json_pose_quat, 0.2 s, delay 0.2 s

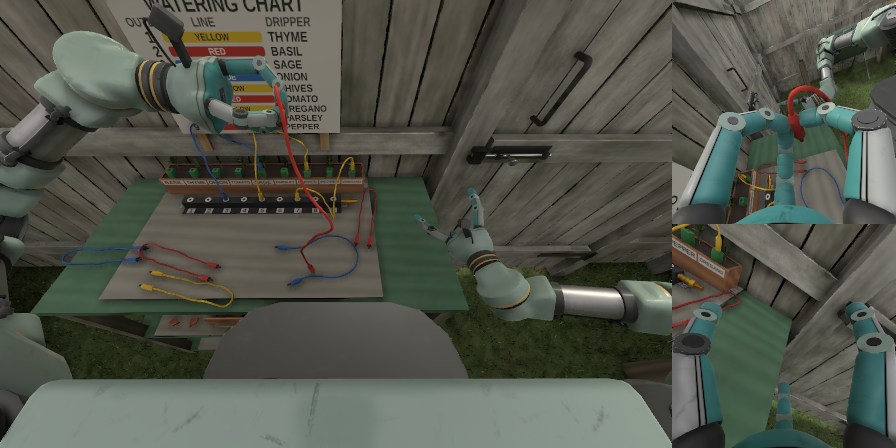R 478 -302 162, 97 9 -22, 9 -100 0, 142, tips 0 -82 147, 70 40 147, -70 41 147. L 425 67 474, -3 -99 -15, -99 1 16, 8, tips 0 26 131, 5 2 131, -4 0 132. Base. Head 0 53. Camera 99 -1 631, 60 0 -80, 0 -100 0
{"right": {"position": [0.478, -0.302, 0.162], "rotation": [0.028, -0.779, -0.038, -0.625], "gripper": 0.142, "thumb": [0.000, -0.082, 0.147], "index": [0.070, 0.040, 0.147], "middle": [-0.070, 0.041, 0.147]}, "left": {"position": [0.425, 0.067, 0.474], "rotation": [0.502, 0.571, -0.501, 0.415], "gripper": 0.008, "thumb": [0.000, 0.026, 0.131], "index": [0.005, 0.002, 0.131], "middle": [-0.004, 0.000, 0.132]}, "base": [0.000, 0.000, 0.000], "head": [-0.002, 0.921]}

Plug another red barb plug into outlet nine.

{"right": {"gripper": 0.083, "thumb": [0.000, -0.051, 0.153], "index": [0.039, 0.022, 0.153], "middle": [-0.039, 0.022, 0.153]}, "left": {"position": [0.425, 0.067, 0.475], "gripper": 0.016, "thumb": [0.000, 0.017, 0.127], "index": [-0.014, 0.008, 0.114], "middle": [0.014, 0.008, 0.115]}, "head": [0.000, 0.920]}
